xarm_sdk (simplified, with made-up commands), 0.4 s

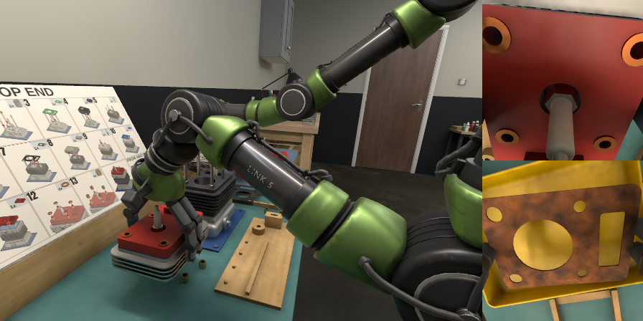R 779 -239 68, 31 3 -95, -4 -100 -4, 121, tips 0 -70 145, 12 68 147, -12 68 147. L 519 151 86, 0 0 -100, 100 7 0, 105, tips 0 60 145, 12 -62 147, -12 -62 147. Base. Camera 252 468 354, 35 -90 -27, -93 -37 4
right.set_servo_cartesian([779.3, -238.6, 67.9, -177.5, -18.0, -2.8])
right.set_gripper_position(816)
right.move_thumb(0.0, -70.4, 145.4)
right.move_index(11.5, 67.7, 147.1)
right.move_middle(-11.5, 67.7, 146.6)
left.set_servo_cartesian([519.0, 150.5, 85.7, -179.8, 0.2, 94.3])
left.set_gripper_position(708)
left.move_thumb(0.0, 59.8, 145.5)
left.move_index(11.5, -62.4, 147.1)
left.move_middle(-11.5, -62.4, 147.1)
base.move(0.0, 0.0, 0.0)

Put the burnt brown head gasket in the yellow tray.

right.set_servo_cartesian([775.0, -234.5, 51.0, -179.0, -18.1, 1.6])
right.set_gripper_position(715)
right.move_thumb(0.0, -44.1, 150.4)
right.move_index(11.5, 45.0, 151.0)
right.move_middle(-11.5, 42.9, 150.5)
left.set_servo_cartesian([518.5, 150.2, 89.1, -179.7, 0.2, 94.3])
left.set_gripper_position(610)
left.move_thumb(0.0, 11.2, 140.0)
left.move_index(11.5, -20.3, 145.1)
left.move_middle(-11.5, -20.3, 145.2)
base.move(0.0, -0.1, 0.0)
